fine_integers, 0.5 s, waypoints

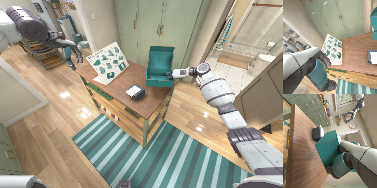R 813 -255 1007, 67 22 -71, -9 97 22, 4, tips 22 47 152, 29 71 154, 6 73 153. L 659 388 1226, -1 0 -100, -100 -1 1, 60, tips 21 -18 153, 30 -98 154, 6 -98 155. Base. Head 0 47. Camera 109 0 1547, 68 0 -73, 0 -100 0
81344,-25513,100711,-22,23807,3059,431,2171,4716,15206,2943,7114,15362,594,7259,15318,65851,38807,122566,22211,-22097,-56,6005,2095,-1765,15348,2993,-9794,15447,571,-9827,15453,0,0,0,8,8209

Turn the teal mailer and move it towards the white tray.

81359,-25484,100727,-10,23806,3081,0,2635,6667,14480,2905,5751,14849,632,6465,14968,65872,38842,122552,22206,-22096,-50,6058,2108,-1735,15349,2989,-9862,15449,575,-9878,15449,2873,6505,-563,4,8209
